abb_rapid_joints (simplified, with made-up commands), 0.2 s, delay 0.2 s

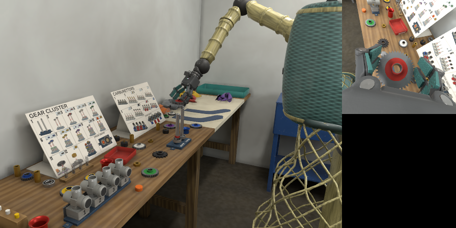R joints 120 27 34 117 12 10 -81, 718 -2 255, 37 59 -72, 84 -54 -1, 89. Torso joints 831. Base. Camera 150 1388 601, 39 -88 -28, -91 -41 2
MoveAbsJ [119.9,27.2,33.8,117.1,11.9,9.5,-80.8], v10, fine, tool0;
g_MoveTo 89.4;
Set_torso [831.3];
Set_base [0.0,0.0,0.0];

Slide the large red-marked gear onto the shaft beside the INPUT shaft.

MoveAbsJ [117.6,27.6,34.7,118.6,10.2,12.3,-80.9], v80, fine, tool0;
g_MoveTo 79.6;
